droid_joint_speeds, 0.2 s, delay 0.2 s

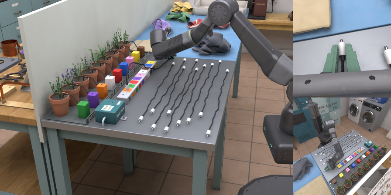R joints 26 59 59 -56 67 -72, 588 -490 15, -24 -73 -64, -95 31 0, 12. Torso joints 281. Base. Camera 535 1300 640, 9 -90 -43, -100 -9 -3

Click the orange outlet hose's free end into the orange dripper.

[-0.10, -0.23, -0.26, 0.51, 0.33, -0.09, 1.00, -0.001, 0.000, 0.000, 0.00]
